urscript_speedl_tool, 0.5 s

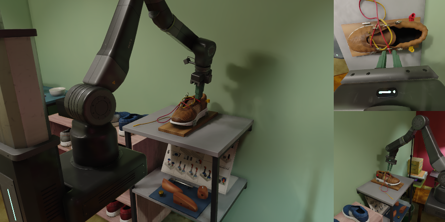R 141 309 1149, -8 97 22, 59 -14 79, 17. Base. Camera 1253, -1 32 95, 100 3 0

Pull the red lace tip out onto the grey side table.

speedl(in_tool([-0.006, -0.001, 0.035, 0.01, 0.00, 0.00]), a=5)
rq_move(216)
set_base([0.000, 0.000, 0.000])
